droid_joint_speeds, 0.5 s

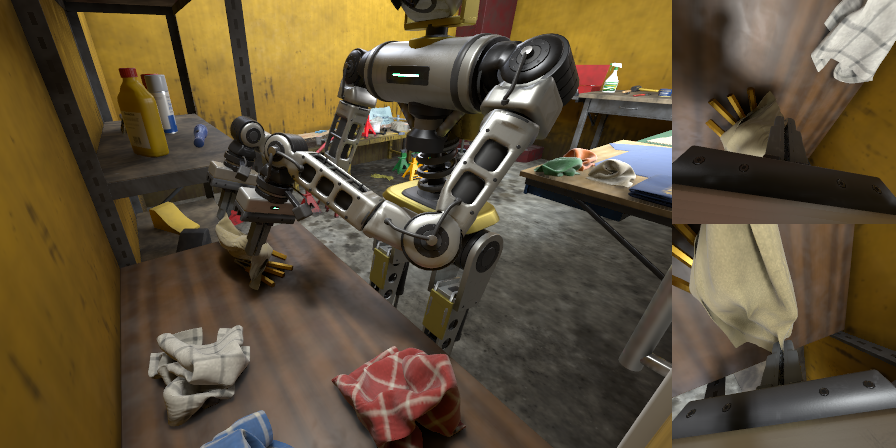R joints 15 8 -5 116 3 -106 93, 461 -233 934, 41 -6 -91, 91 7 40, 3. L joints 39 4 -54 98 21 -98 -27, 452 -39 934, 37 -14 -92, 93 10 36, 3. Torso joints 484. Base. Camera 590 516 1269, -46 -76 -46, -85 52 -2

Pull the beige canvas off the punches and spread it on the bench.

[0.08, 0.01, -0.02, 0.02, 0.01, 0.02, 0.03, 0.99, 0.07, 0.00, 0.01, 0.02, -0.05, 0.00, 0.00, 0.99, 0.000, 0.000, 0.000, 0.000]
